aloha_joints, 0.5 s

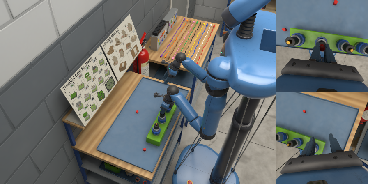R joints -2 -4 127 11 -100 159, 464 -162 228, 38 19 -90, 46 -89 0, 47. L joints -25 -9 127 -6 -105 -159, 384 95 186, 24 -1 -97, -4 -100 0, 19. Torso joints 809. Base. Camera 41 1214 1557, 30 -63 -71, -91 -41 -2
[-0.444, -0.158, 2.211, -0.101, -1.831, -2.772, 0.20, -0.034, -0.068, 2.213, 0.184, -1.740, 2.769, 0.50, 0.809, 0.000, 0.000, 0.000]

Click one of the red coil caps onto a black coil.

[-0.441, -0.169, 2.178, -0.097, -1.783, -2.779, 0.00, -0.034, -0.065, 2.210, 0.184, -1.740, 2.769, 0.50, 0.809, 0.000, 0.000, 0.000]
